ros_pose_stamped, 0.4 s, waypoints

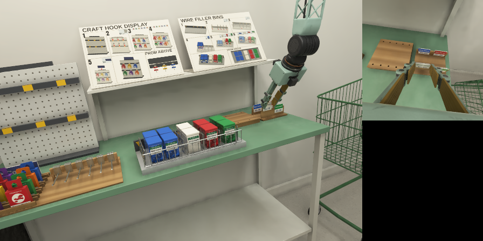R 742 227 96, 58 0 -82, -1 -100 0, 53. Base. Camera -180 981 425, 91 -26 -32, -31 -94 -12
pose: {position: {x: 0.7421, y: 0.2273, z: 0.0959}, orientation: {x: -0.953, y: 0.003, z: -0.302, w: 0.000}}
gripper: {position: 0.0529}
base: {forward: 0.0000, left: 0.0000, turn_left: 0.000}

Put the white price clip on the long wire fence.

pose: {position: {x: 0.7246, y: 0.2746, z: 0.1539}, orientation: {x: -0.953, y: 0.003, z: -0.301, w: 0.000}}
gripper: {position: 0.0442}
base: {forward: 0.0001, left: 0.0000, turn_left: 0.000}
